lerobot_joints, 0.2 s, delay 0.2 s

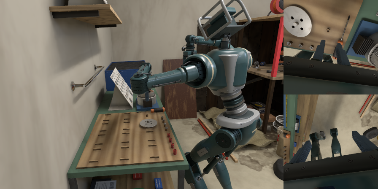R joints 115 43 -91 111 -67 98 -110, 388 -154 287, 0 0 -100, 0 -100 0, 110. L joints 72 72 -69 122 87 -96 104, 373 305 135, 0 0 -100, 82 -58 0, 30. Torso joints 328. Base. Camera -531 1033 536, 76 -58 -30, -62 -79 -5
{"right_j1.pos": 114.7, "right_j2.pos": 43.0, "right_j3.pos": -90.6, "right_j4.pos": 111.2, "right_j5.pos": -67.1, "right_j6.pos": 98.2, "right_j7.pos": -110.1, "right_grip.pos": 100, "left_j1.pos": 71.7, "left_j2.pos": 71.8, "left_j3.pos": -69.2, "left_j4.pos": 121.9, "left_j5.pos": 87.0, "left_j6.pos": -95.7, "left_j7.pos": 103.7, "left_grip.pos": 27, "t1.pos": 327.6, "forward.pos": 0.0, "left.pos": 0.0, "turn_left.pos": 0.0}

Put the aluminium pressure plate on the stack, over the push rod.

{"right_j1.pos": 114.8, "right_j2.pos": 43.0, "right_j3.pos": -90.6, "right_j4.pos": 111.1, "right_j5.pos": -67.1, "right_j6.pos": 98.3, "right_j7.pos": -110.1, "right_grip.pos": 100, "left_j1.pos": 63.1, "left_j2.pos": 94.8, "left_j3.pos": -72.7, "left_j4.pos": 132.7, "left_j5.pos": 85.4, "left_j6.pos": -81.7, "left_j7.pos": 93.3, "left_grip.pos": 27, "t1.pos": 327.1, "forward.pos": -0.1, "left.pos": -0.1, "turn_left.pos": 0.0}
